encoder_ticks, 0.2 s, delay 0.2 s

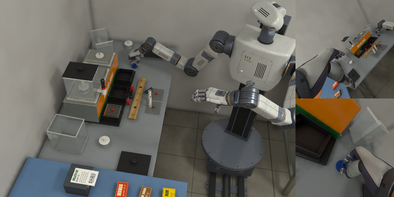R joints -10 24 85 87 14 -73 -4, 99 -789 20, -1 -1 -100, 21 -98 1, 5, tips 15 32 124, 16 60 125, 7 44 73, -10 40 65, -21 39 59. L joints 85 7 -42 69 97 -82 -30, 573 -88 458, 0 -36 -93, 0 93 -36, 96, tips 15 12 123, 21 -106 124, 4 -106 125, -13 -107 122, -28 -104 102. Torso joints 620. Base. Camera 1542 194 1527, -59 -35 -73, -52 85 1
1939,2326,3019,3037,2208,1221,2008,5,15,32,124,16,60,125,7,44,73,-10,40,65,-21,39,59,3010,2132,1571,2829,3149,1118,1701,96,15,12,123,21,-106,124,4,-106,125,-13,-107,122,-28,-104,102,620,0,0,2048

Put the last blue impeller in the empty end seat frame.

1935,2339,3024,3062,2211,1184,2014,0,16,45,120,17,48,122,7,44,68,-10,40,61,-20,40,54,3010,2132,1571,2830,3149,1118,1701,96,15,12,123,21,-106,124,4,-106,125,-13,-107,122,-28,-104,102,620,0,0,2048
